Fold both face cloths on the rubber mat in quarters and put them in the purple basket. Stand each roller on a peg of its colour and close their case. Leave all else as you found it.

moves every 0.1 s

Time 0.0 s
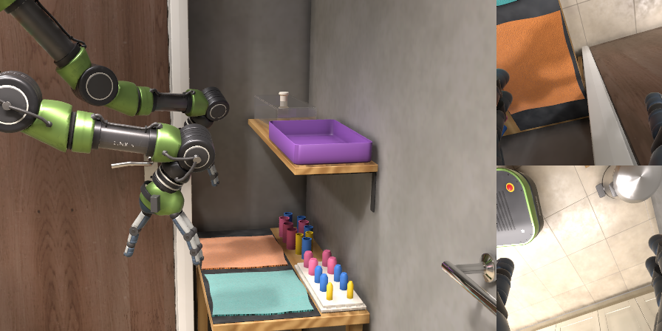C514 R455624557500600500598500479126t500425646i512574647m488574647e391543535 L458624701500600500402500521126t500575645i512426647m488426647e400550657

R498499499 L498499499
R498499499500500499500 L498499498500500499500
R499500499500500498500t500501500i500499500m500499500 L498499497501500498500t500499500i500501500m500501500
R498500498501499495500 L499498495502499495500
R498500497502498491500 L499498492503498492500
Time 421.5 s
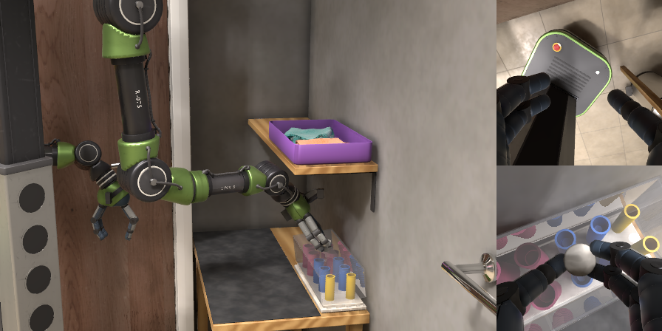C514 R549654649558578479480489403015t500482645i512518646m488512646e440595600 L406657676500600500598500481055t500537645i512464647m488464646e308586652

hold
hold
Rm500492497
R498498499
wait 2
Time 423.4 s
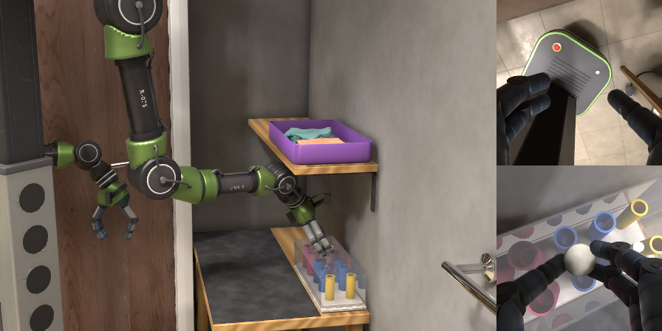C514 R551657649551583478482485403015t500482645i512518646m488512646e445595603 L406657676500600500598500481055t500537645i512464647m488464646e308586652

hold
R499499499
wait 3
Rt500510496i500488495m500495498
R499499500t500503499i500496499m500498500
Rt500499500i500501500m500501500
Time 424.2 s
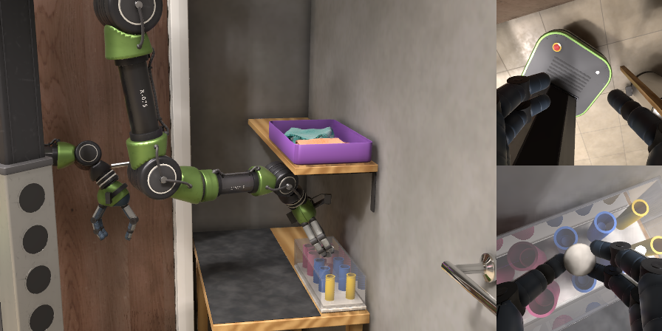C514 R551657649551583478482485403017t500481645i512519646m488513646e445595603 L406657676500600500598500481055t500537645i512464647m488464646e308586652

Rt500498500i500502500m500502500
R499499499t500497500i500503500m500503500
Rt500496500i500504500m500504500
Rt500488500i500511500m500515500
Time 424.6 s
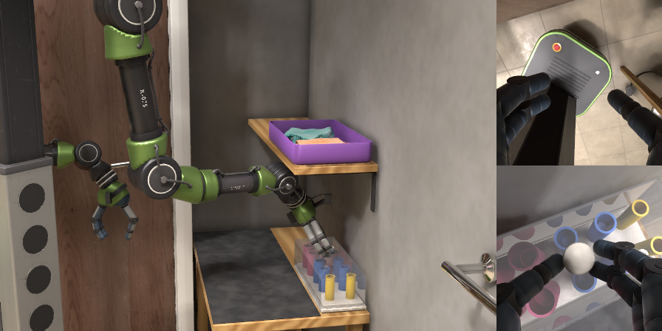C514 R551657649551583478482485403025t500477645i512523647m488517646e445594603 L406657676500600500598500481055t500537645i512464647m488464646e308586652

Ri500508500
Rt500494500m500511500
hold
hold
hold
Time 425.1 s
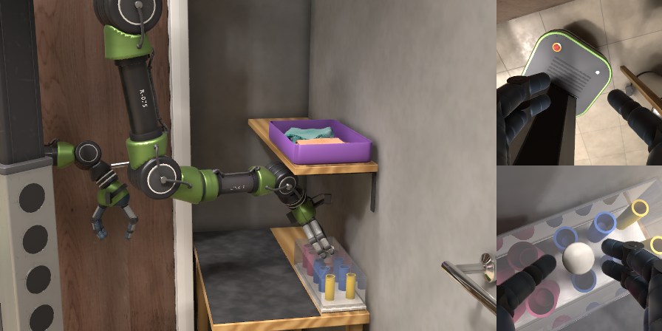C514 R551657649551583478482485403043t500469645i512530647m488530646e445595603 L406657676500600500598500481055t500537645i512464647m488464646e308586652

R498499500
R497498500
R495496500501500498500
R494495500501500497500
R491493500501500495500
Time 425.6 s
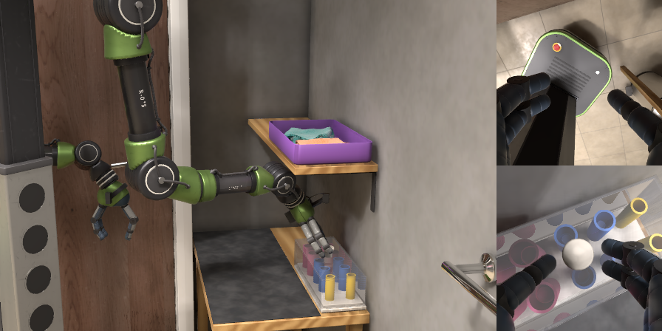C514 R550657650553582478482486403043t500469645i512530647m488530646e443595602 L406657676500600500598500481055t500537645i512464647m488464646e308586652

R488491501501500494500
R484488501501500492500
R481485502502500491500
R477483501502500490500
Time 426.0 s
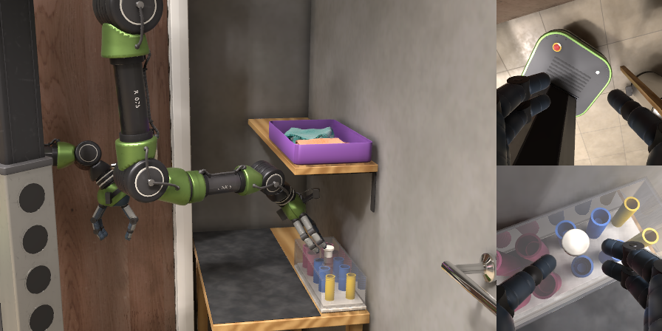C514 R546653650559578479480489403043t500469645i512530647m488530646e437595599 L406657676500600500598500481055t500537645i512464647m488464646e308586652

R473482500502500490500
R470481498502500491500
R469481497501500492500
R468482496501500493500
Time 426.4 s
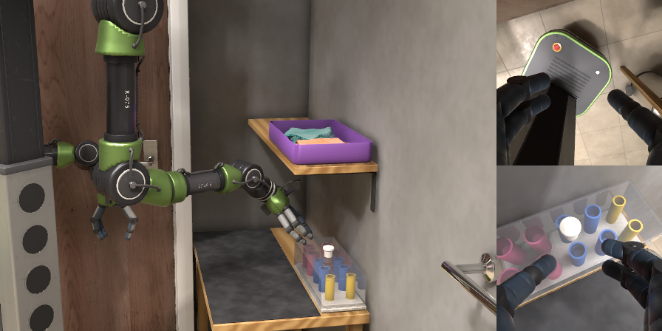C514 R536647650567571481480493402043t500469645i512530647m488530646e427595592 L406657676500600500598500481055t500537645i512464647m488464646e308586652

R468483495501500493500
R469485495501500494500
R471487495
R475489496500500498500
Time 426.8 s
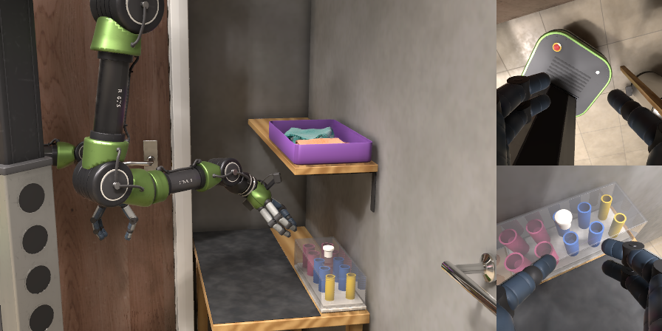C514 R526641649572567482479496402043t500469645i512530647m488530646e420593583 L406657676500600500598500481055t500537645i512464647m488464646e308586652

R480492496500500498500
R486495497
R491497498 L500500500
R495498499
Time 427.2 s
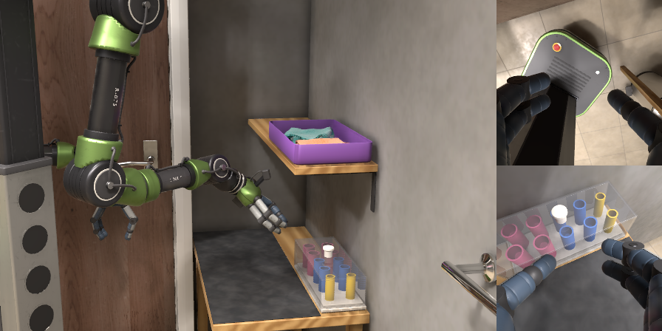C514 R520639648573566482479496402043t500469645i512530647m488530646e417592579 L406657676500600500598500481055t500537645i512464647m488464646e308586652

hold
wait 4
R500500500
R501501500
hold
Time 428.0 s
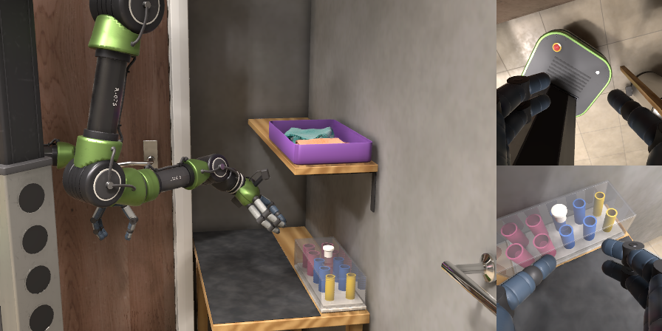C514 R520639648573566482479496402043t500469645i512530647m488530646e417592578 L406657676500600500598500481055t500537645i512464647m488464646e308586652

hold
hold
R496498501501500501500
R493495502501499502500
R486489504502498503500
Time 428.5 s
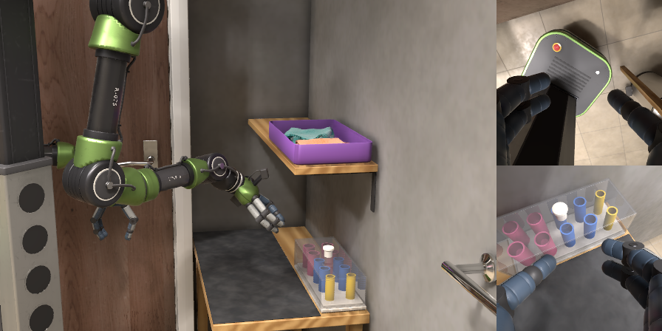C514 R519638649572567483480496402043t500469645i512530647m488530646e417591578 L406657676500600500598500481055t500537645i512464647m488464646e308586652

R481484507503498504500
R476478510504497506500
R474474513504496507500
R476470516504495509500
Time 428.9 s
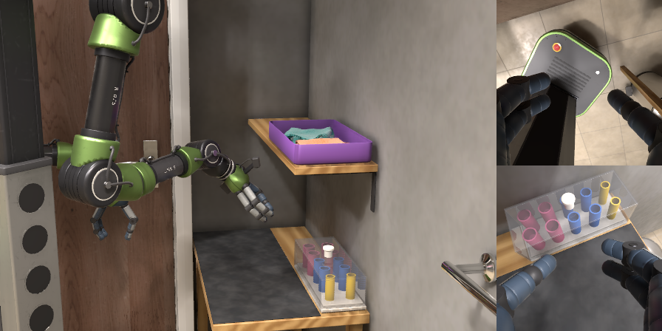C514 R510631652568572488484500401043t500469645i512530647m488530646e416590574 L406657676500600500598500481055t500537645i512464647m488464646e308586652

R479468518503495509500
R482466520502494510500
R484466520502494510500
R487467519501494510500
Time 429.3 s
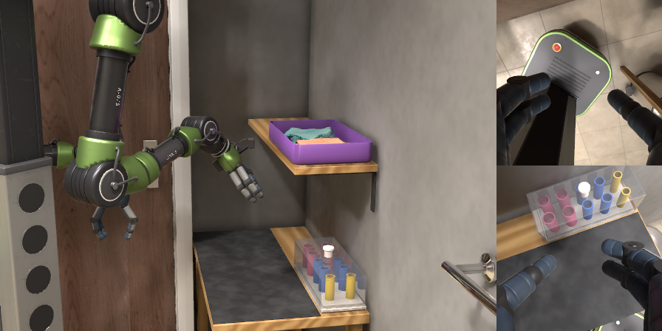C514 R504620659560580495490501400043t500469645i512530647m488530646e419591575 L406657676500600500598500481055t500537645i512464647m488464646e308586652

R490470517500494509500
R494477513500496507500
R497485509500497505500
R499492504
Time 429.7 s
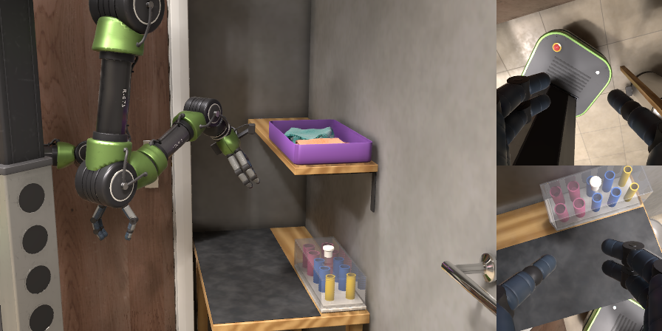C514 R502612664554584498495500400043t500469645i512530647m488530646e423593581 L406657676500600500598500481055t500537645i512464647m488464646e308586652

hold
hold
hold
hold
R500496500e500495500 L500495500e500495500
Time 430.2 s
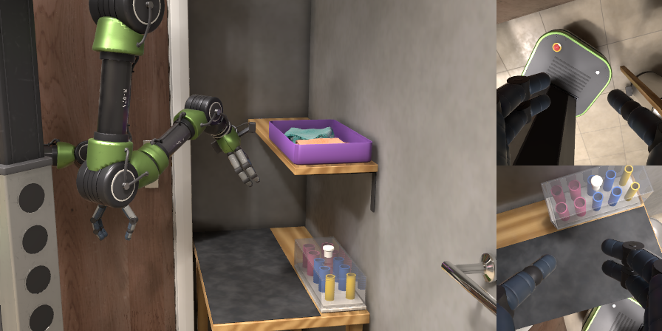C514 R502612664553584498496500400043t500469645i512530647m488530646e423593582 L406657676500600500598500481055t500537645i512464647m488464646e308586652

R500488500e500488500 L500488500e500488500
R500479500e500480501 L500479500e500480500
R499471499e501476501 L500472499e499475500
R499468499e501474502 L500468499e499473500
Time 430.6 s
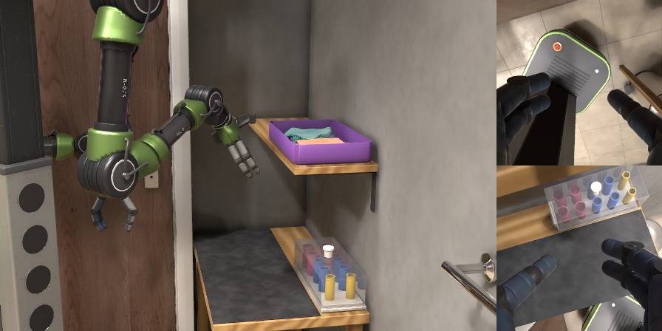C514 R502604664553584498496500400043t500469645i512530647m488530646e423588582 L406650676500600500598500481055t500537645i512464647m488464646e308580652

R499469499e501474502 L499469499e499473500
R500472500e501474501 L499472500e500474500
R500474500e500474501 L499474500e500474500
R500474500e500474500 L500474500e500474500
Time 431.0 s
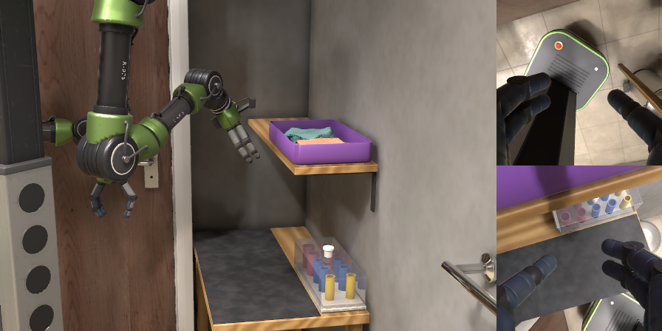C514 R502595664553584498496500400043t500469645i512530647m488530646e424579582 L406640676500600500598500481055t500537645i512464647m488464646e308571652

R500474499e500474500 L500474499e500474500
R500476499e499474499 L500477499e500474500
R500482499e498475498 L500483499e501476501
hold
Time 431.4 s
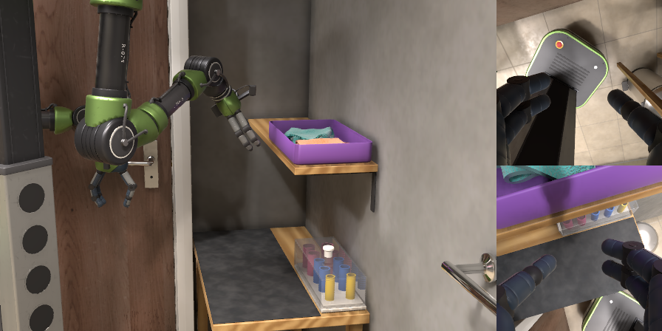C514 R502587664553584498495500400043t500469645i512530647m488530646e424570582 L406633676500600500598500481055t500537645i512464647m488464646e308562652

L500496500
hold
hold
hold
R499495500500500501500
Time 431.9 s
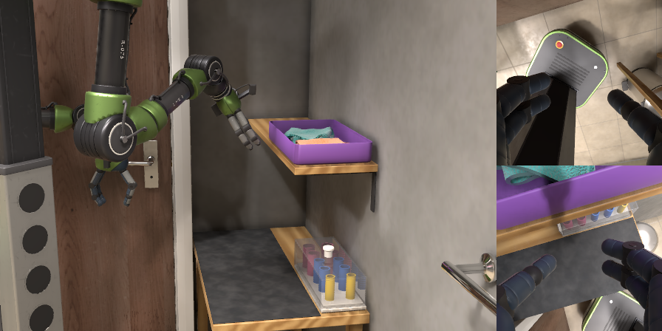C514 R502587664553584498496500400043t500469645i512530647m488530646e423568582 L406632676500600500598500481055t500537645i512464647m488464646e309561652

R499490501500499502500
R501481502500499504500
R503472503500498505500
R507464503500498507500
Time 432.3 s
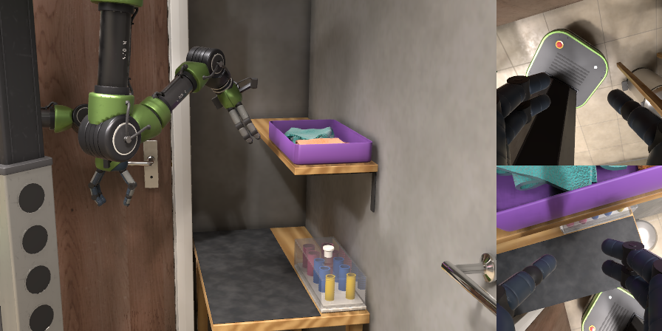C514 R502582665550586499497500400043t500469645i512530647m488530646e426569586 L406632676500600500598500481055t500537645i512464647m488464646e309561652

R511459503500498507500
R517458502500498507500
R523460502500499506500
R530466500499500505500
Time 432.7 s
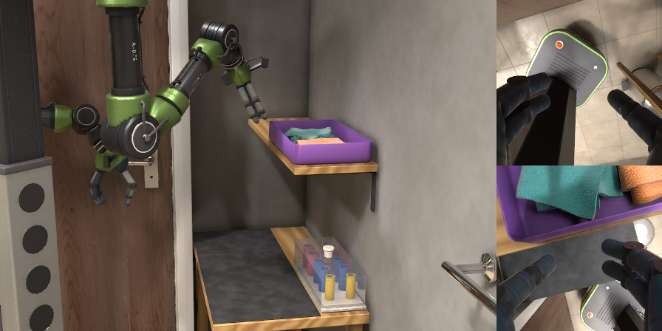C514 R507568666543590500499501400043t500469645i512530647m488530646e436570598 L406632676500600500598500481055t500537645i512464647m488464646e309561652

R536472498499500503500
R540482497500500502500
R541491495
R537498495
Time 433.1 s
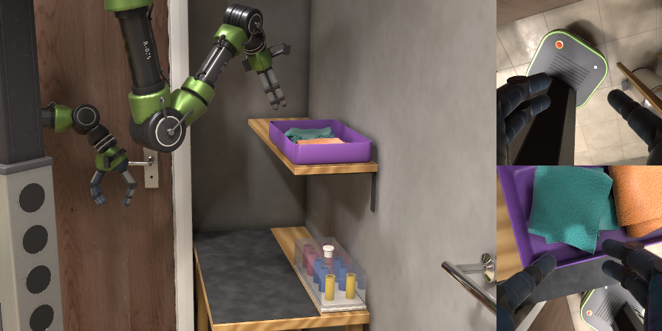C514 R520561665540592500499500400043t500469645i512530647m488530646e448569608 L406632676500600500598500481055t500537645i512464647m488464646e308561652

R531501494
R521502495
R513501496
R506501497
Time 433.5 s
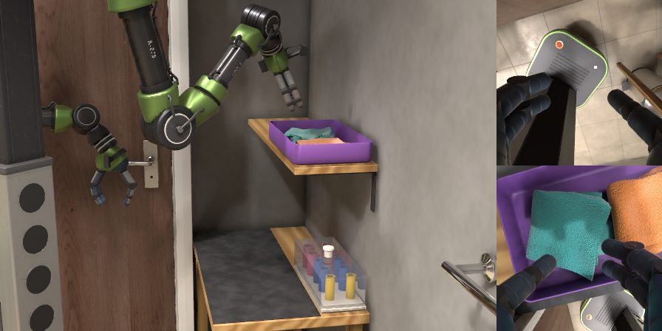C514 R529562664540592500499500400043t500469645i512530647m488530646e453568610 L407632676500600500598500481055t500537645i512464647m488464646e309561652

hold
hold
hold
L499500499
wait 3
R498498499
hold
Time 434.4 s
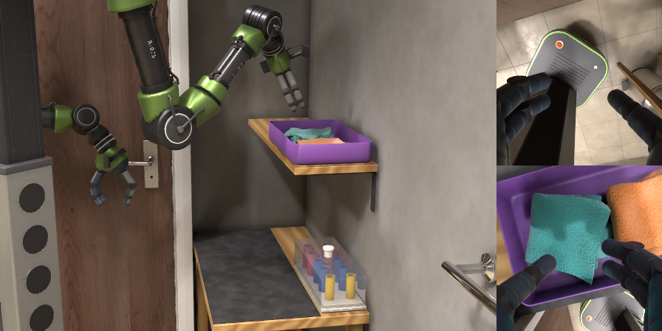C514 R530562663540591500499500400043t500469645i512530647m488530646e453568610 L406632676500600500598500481055t500537645i512464647m488464646e308561652

hold
R499499499
hold
Ri500501500
R499500499500498500500
R498500499500496501500t500499500i500502500m500502500
R498500499499492501500i500501500
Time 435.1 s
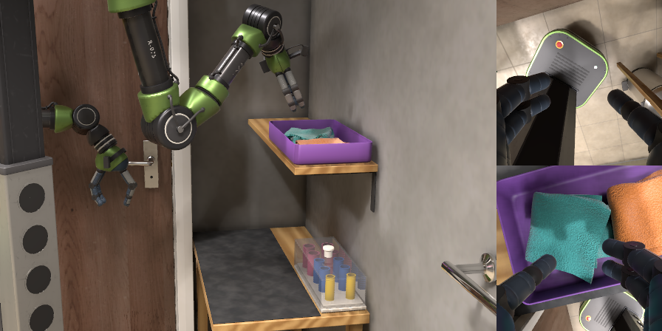C514 R530562663540592500501500400044t500469645i512531647m488530646e453568610 L406632676500600500598500481055t500537645i512464647m488464646e308561652

R497500499499489501500t500498500i500502500m500503500
R496502499500485502500
R495505498500482502500t500497500i500503500m500503500
R494509498500481502500m500502500
